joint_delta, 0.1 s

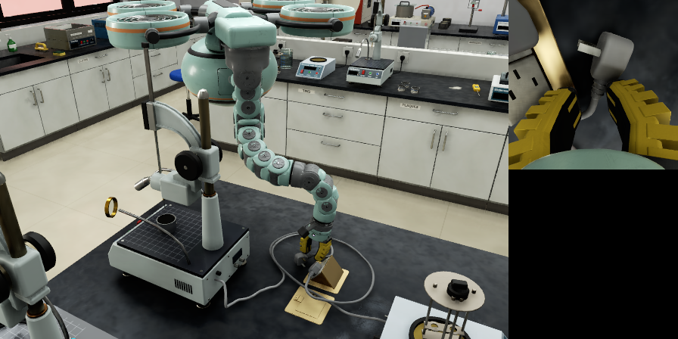R joints -74 1 31 19 58 -32 -66, 498 133 32, -2 -19 -98, -80 -59 13, 25. Torso joints 685. Camera 1485 -333 879, -86 24 -46, 28 96 -1

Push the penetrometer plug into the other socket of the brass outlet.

R595487485537454508594499
